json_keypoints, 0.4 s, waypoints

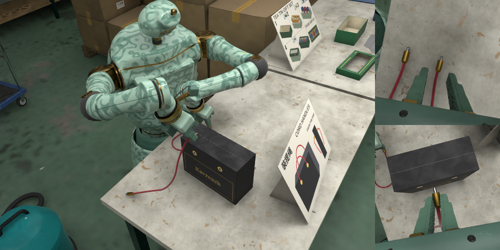R 641 -153 277, -1 44 -90, 98 20 9, 11. L 396 51 57, -12 35 -93, 94 34 0, 32. Base. Camera 1243 -482 913, -67 36 -65, 52 85 -7
{"right": {"points": [641.9, -204.9, 385.0, 625.9, -155.7, 275.6, 656.2, -149.6, 278.3]}, "left": {"points": [411.1, 9.0, 168.7, 420.5, 59.6, 57.3, 371.9, 42.0, 57.1]}, "base": [0.0, 0.0, 0.000]}

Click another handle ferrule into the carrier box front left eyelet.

{"right": {"points": [582.6, -186.4, 439.9, 566.2, -138.6, 330.6, 585.9, -135.0, 331.1]}, "left": {"points": [408.1, 21.5, 131.1, 419.8, 72.1, 19.8, 370.3, 57.2, 19.9]}}
